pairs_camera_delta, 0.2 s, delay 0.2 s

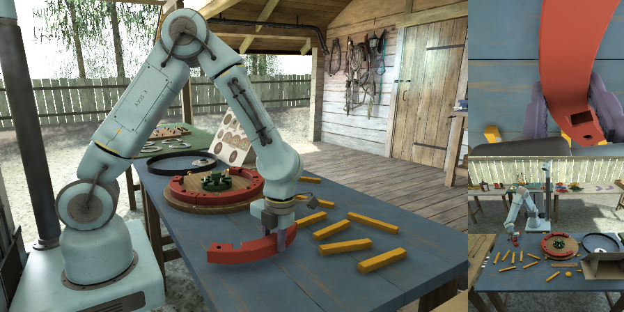R 104 203 646, 4 97 25, -62 -18 76, 37. Base. Camera 413, -3 -97 -25

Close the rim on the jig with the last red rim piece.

position x=-31 y=-55 z=+53 rotation rx=-0.3 ry=-18.6 rz=-4.8 grip=-9
